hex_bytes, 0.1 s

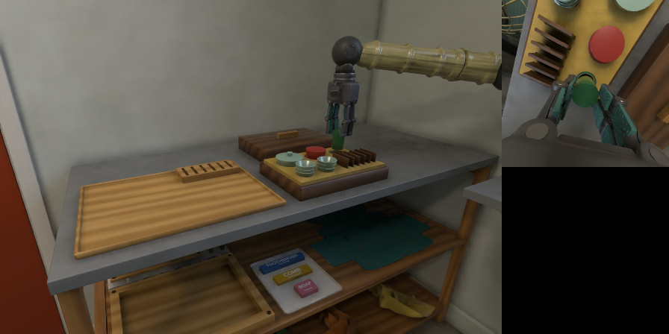R 282 222 918, 0 100 0, -60 0 80, 41. Camera 349, 0 36 93, 100 1 0

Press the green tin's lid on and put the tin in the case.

800800800800800800B81
